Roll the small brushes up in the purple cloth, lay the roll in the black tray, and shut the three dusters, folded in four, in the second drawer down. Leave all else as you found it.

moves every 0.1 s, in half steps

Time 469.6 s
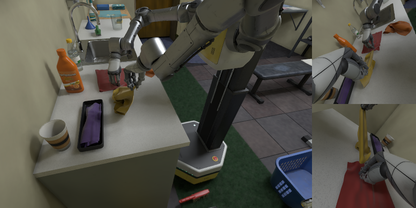C542 R441643458500600496490496401000t519551633i527559636m506555634r489551632e477573562 L477607401498600500578502437000t519448632i525433638m506439636r488446631e546503338

Rt501512495i496487495m500497499 L520482514500494500500t501488494i497520493r500501500
Rt501512495 L520482514500494500500t500488495
Rt501512495 L517482516500494500500t500490495
Rt501512494 L513484519500494498500t500490495i498514494
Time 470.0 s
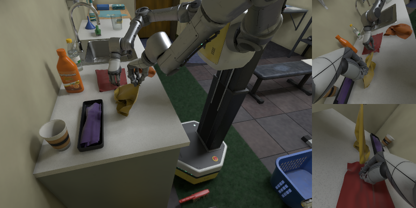C542 R441643458500600496490496401000t519551633i526559636m506555634r489551632e477573562 L481603404498600501580502441000t519446631i525438636m506438636r488447631e547499339

Rt501512494 L510482520498494498500t500490495
Rt501513494 L510482520t500490495
Rt501513495 L512482521500496500500t500490495
Rt501513495 L513484519500494502500t500490496
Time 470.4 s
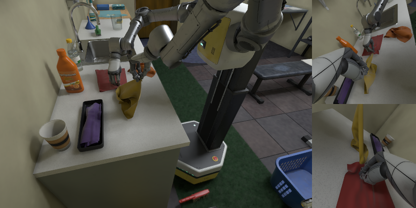C542 R441643458500600496490496401000t519551633i526559636m506554634r489551632e477573562 L483600408498600500582502443000t519446630i525439636m506439636r488447631e548494343

Rt501513495 L511486516t500490496
Rt501513494 L508490512500496500500t500490496
Rt501513494 L505494507t500490495
Rt501512494 Lt500490495
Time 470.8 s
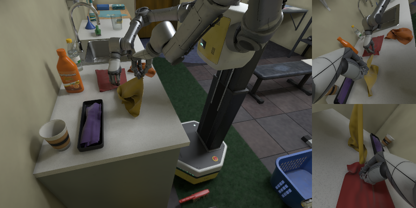C542 R441643458500600496490496401000t519551633i526559636m506554634r489551632e477573562 L484598410498600500584502445000t519446631i525438636m506439636r488447631e548491345

Rt501512495 Lt500490495
Rt501512495 Lt500490495
Rt501512495 Lt500490495
Rt501513495 Lt500490495
Rt501513495 Lt500490495
Rt501513495 Lt500490495
Rt501512494 L500502500t500491496
Rt501512494 L498512500500502500500t500492496i498513495
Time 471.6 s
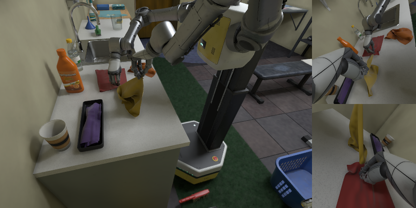C542 R441643458500600496490496401000t519551633i526559636m506554634r489551632e477573562 L484598410498600500584502445000t519446631i525438636m506439636r488447631e548492345

Rt501512494 L496526499500504500500t500493497m500508497
R500524508t501512495 L493544497500506500500t500493497
Rt501513495 L487558495500508500500t500493497m500507497
Rt501513495 L485566495500508500500t500493497i497512496
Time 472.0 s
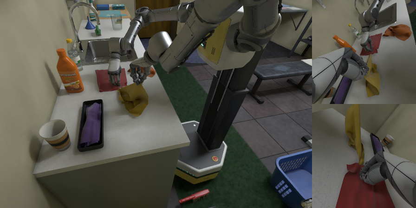C542 R441643458500600496490496401000t519550633i526558636m506554634r489551632e477573562 L482608409499600500581501441000t519447631i526439636m506440636r488447631e543499342

Rt501513495 L484568497500508500500t500493497
Rt501513495 L486568497502508500500t500493497
Rt501513495 L486566497502508500500t500493497
Rt501513495 L488554498500506500500t500493497
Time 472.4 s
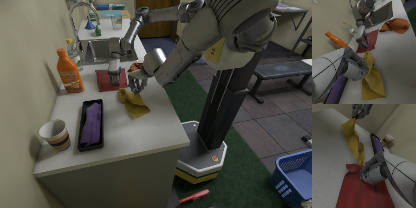C542 R441643458500600496490496401000t519550633i526558636m506554634r489551632e477573562 L479621408499600501577501437000t519447631i526440636m506441636r488447631e537513338

Rt501513494 L492540498500506500500t500493497
Rt501513494 L496524499t500493497
Rt501513494 Lt500493497
Rt501513495 L500502502t500493497
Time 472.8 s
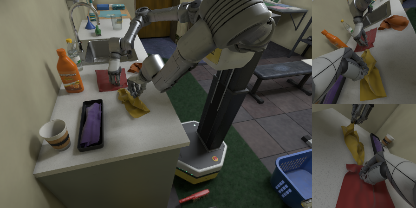C542 R441643458500600496490496401000t519550633i526558636m506554634r489551632e477573562 L478625408499600501576501435000t519447631i526440636m506441636r488447631e535519337

Rt501513495 Lt500493497
Rt501513495 Lt500493497
Rt501513495 Lt500493497
Rt501513495 Lt500493497
Rt501513494 L499502504t500493497
Rt501513494 Lt500493497
Rt501513494 Lt500493497
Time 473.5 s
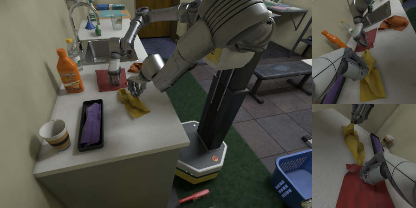C542 R441643458500600496490496401000t519550633i526558636m506554634r489551632e477573562 L478625408499600501576502435000t519447631i526440636m506441636r488447631e535519337

Rt501513495m500497499 Lt500493497
Rt501513495 Lt500493497
R500502502502500500500t501513495 Lt500493497
R497502504504498501500t501514494 Lt500493497
R492496500504498501500t501513494 Lt500493497
R487484493506498501500t501513494 Lt500493497
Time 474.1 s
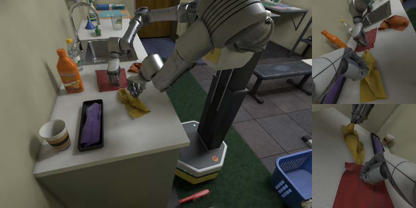C542 R439643458500600498491498400000t519550633i526558636m506554634r489551632e477572561 L478625409499600501576501435000t519447631i526440636m506441636r488447631e535519337

R479476482t501513494 Lt500493497
R470482474t501513494 Lt500493497
R465498473t501513495 Lt500493497
R468516475t501513495 Lt500493497
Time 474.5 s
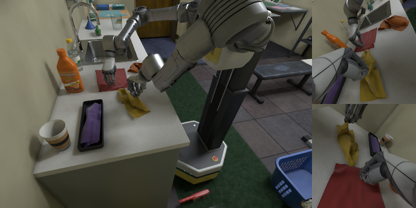C542 R433640454500600500491500400000t519550633i526558636m506554634r489551632e474571555 L478625408499600501576501435000t519447631i526440636m506441636r488447631e535518337

R475524481t501513495r500504500 Lt500493497
R484526489t501513495 Lt500493497
R493522493t501511496i497489496m500498499r500499500 Lt500493497
R500516500t501514494i497489495 Lt500493497
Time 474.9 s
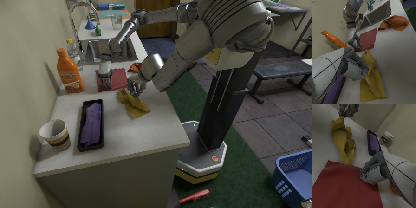C542 R429643450500600499491499400000t518549634i525557636m506553634r489554632e472574550 L478625409499600501576501435000t519447631i526440636m506441636r488447631e535518337

Rt501515494 Lt500493497
Rt501515494i498489496m500498499 Lt500493497
Rt501515494 Lt500493497
Rt501515494 Lt500493497
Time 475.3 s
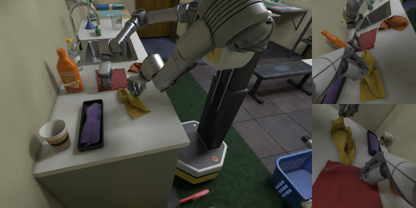C542 R429643450500600499491499400000t518549634i526556636m506553634r489551632e472574550 L478625408499600501576501435000t519447631i526440636m506441636r488447631e535519337

Rt501515494 Lt500493497
Rt501515494 Lt500493497
R504518503t501515494 Lt500493497
Rt501515494 Lt500493497
Rt501515494 Lt500493497
Rt501515494 Lt500493497
Rt501515494 Lt500493497
Rt501515494 L500502500t500493497
Rt501515494 Lt500493497
Rt501515494 Lt500493497
Rt501515494 Lt500493497
Rt501515494 L502504498t500493497
Rt501515494 L506504499t500493497
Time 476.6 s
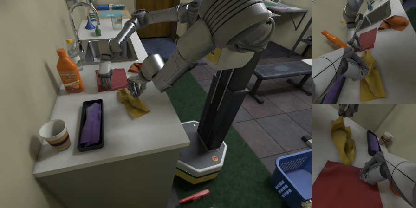C542 R429643450500600499491499400000t518549634i526556636m506553634r489551632e472574550 L478625408499600501576501435000t519447631i526440636m506441636r488447631e535519337

Rt501515494 L513506498500498500500t500493497
Rt501515494 L517508497500496500500t500493497
Rt501515494 L521510496t500493497
Rt501515494 L521510496500498500500t500493497
